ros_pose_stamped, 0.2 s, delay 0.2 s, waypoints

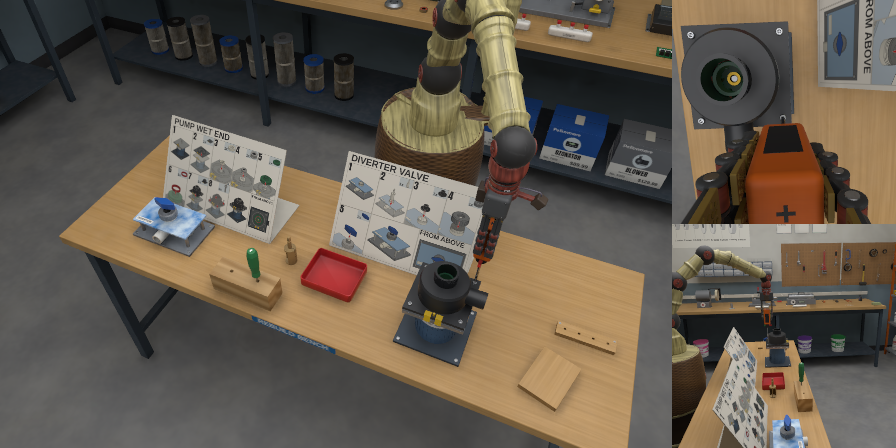R 670 59 317, -1 0 -100, -92 39 1, 41. Base. Camera 1516 -243 1259, -69 -4 -72, -4 100 -2
pose: {position: {x: 0.6702, y: 0.0589, z: 0.3172}, orientation: {x: 0.554, y: -0.833, z: -0.003, w: 0.004}}
gripper: {position: 0.0413}
base: {forward: 0.0000, left: 0.0000, turn_left: 0.000}

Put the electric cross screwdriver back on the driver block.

pose: {position: {x: 0.6724, y: 0.0557, z: 0.3572}, orientation: {x: 0.550, y: -0.835, z: -0.003, w: 0.004}}
gripper: {position: 0.0294}
base: {forward: 0.0001, left: 0.0002, turn_left: 0.000}
